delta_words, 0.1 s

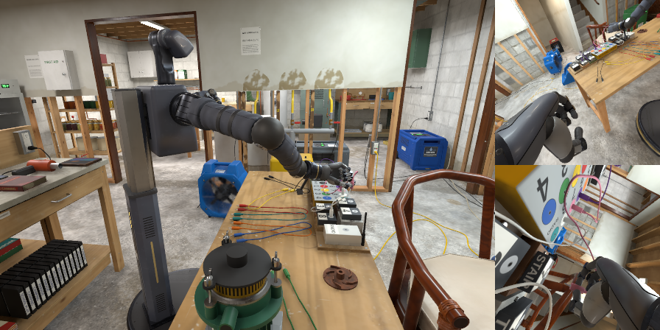R 389 385 948, 74 25 -62, 65 -3 76, 0, tips 18 35 106, 20 55 108, 7 45 62, -10 43 56, -22 42 51. L -161 260 1737, -9 96 -26, -95 0 31, 8, tips 17 -31 106, 18 -63 108, 6 -43 74, -10 -41 66, -22 -39 59. Base. Camera 532, -1 30 96, 100 3 0

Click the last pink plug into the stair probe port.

R left 1 down 3 tipaway 0 close 1t502512494i501489494m500500500r500500500l501499501 L left 1 open 1t500500500i500500500m500500500r500500500l501500499 B500500500
